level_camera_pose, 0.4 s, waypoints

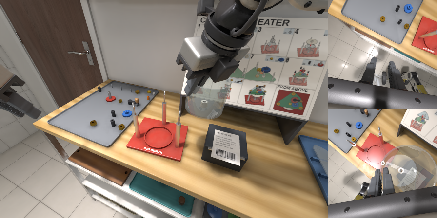R 65 158 287, -20 90 39, 89 0 46, 5. L -306 191 242, 5 94 33, 99 0 -15, 27. Base. Camera 419, 0 60 80, 100 0 0
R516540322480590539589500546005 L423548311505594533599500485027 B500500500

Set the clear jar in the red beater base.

R490538328475590536582500558000
